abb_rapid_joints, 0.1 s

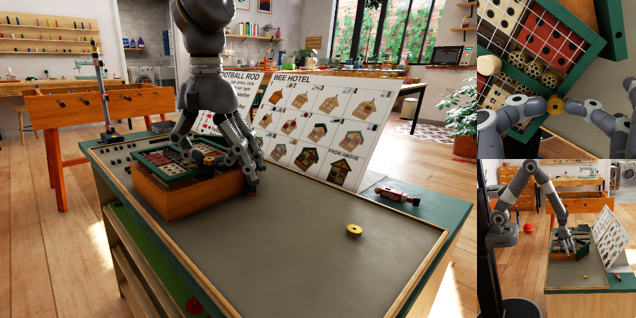R joints -1 30 5 125 -10 27 66, 496 52 110, 3 3 -100, 44 -90 -1, 20, tips 0 -24 158, 30 100 174, 0 19 160, -30 100 174. Torso joints 767. Camera 186 -328 309, 67 65 -36, 69 -72 0
MoveAbsJ [-1.3,30.4,5.2,124.9,-9.6,26.5,65.7], vmax, fine, tool0;
g_MoveTo 20.3;
Set_thumb [0.0,-24.5,157.8];
Set_index [30.3,99.9,173.6];
Set_middle [0.0,19.1,159.6];
Set_ring [-30.3,100.2,173.8];
Set_torso [767.2];

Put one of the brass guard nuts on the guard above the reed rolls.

MoveAbsJ [-9.2,30.0,-3.0,125.7,-0.5,25.0,86.6], vmax, fine, tool0;
g_MoveTo 3.8;
Set_thumb [0.0,-14.5,153.9];
Set_index [30.3,98.9,174.6];
Set_middle [0.0,6.0,153.0];
Set_ring [-30.3,98.2,174.8];
